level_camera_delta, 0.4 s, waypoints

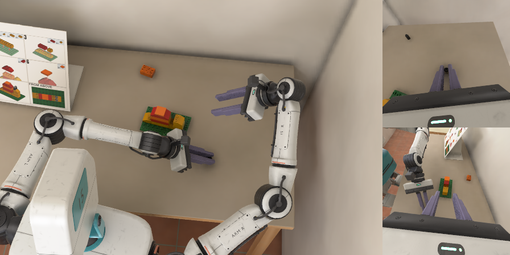R 113 1293 716, -70 69 19, 26 0 96, 42. L 96 1496 624, 72 69 10, 14 0 -99, 14. Base. Camera 1520, 2 90 44, 100 -2 0

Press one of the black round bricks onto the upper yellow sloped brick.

L488446513499504501486 B500500500
